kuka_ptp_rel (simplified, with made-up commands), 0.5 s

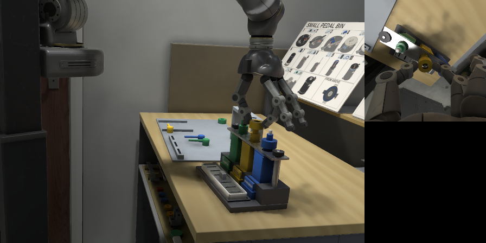R joints 57 40 -6 93 -10 51 7, 344 -537 1012, 1 -6 -100, 9 -99 6, 33, tips 0 -29 176, 30 111 168, 0 27 178, -30 110 168. Torso joints 867. Base. Camera -450 -1146 1234, 64 73 -24, 76 -65 6

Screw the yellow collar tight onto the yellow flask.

PTP_REL {A1 -1.26, A2 1.84, A3 -1.47, A4 0.01, A5 1.92, A6 -1.96, A7 5.08}
GRIP(17.1)
SET_thumb({thumb_x 0.0, thumb_y 3.2, thumb_z -0.2})
SET_index({index_x 0.0, index_y -12.8, index_z 7.6})
SET_middle({middle_x 0.0, middle_y -4.3, middle_z -1.5})
SET_ring({ring_x 0.0, ring_y -13.1, ring_z 8.2})
